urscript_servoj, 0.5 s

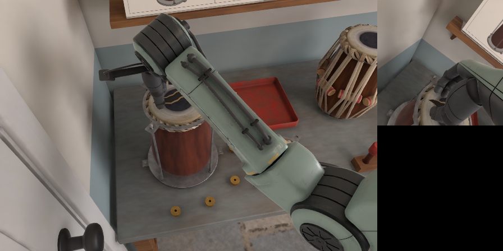R joints -51 21 98 -23 -89 36, 513 425 289, 0 1 -100, 99 16 0, 31, tips 20 31 148, 31 81 150, 8 82 150, -13 48 80. Torso joints 760. Base. Camera 32 329 795, 61 4 -79, 2 -100 -3
servoj([-0.8823, 0.3616, 1.7134, -0.4017, -1.5590, 0.6266])
rq_move(186)
set_thumb([0.020, 0.031, 0.148])
set_index([0.031, 0.081, 0.150])
set_middle([0.008, 0.082, 0.150])
set_ring([-0.013, 0.048, 0.080])
set_torso([0.760])
set_base([0.000, 0.000, 0.0000])

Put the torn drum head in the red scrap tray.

servoj([-0.8876, 0.3654, 1.7047, -0.4026, -1.5525, 0.6403])
rq_move(185)
set_thumb([0.020, 0.031, 0.149])
set_index([0.031, 0.082, 0.150])
set_base([0.000, 0.000, 0.0003])
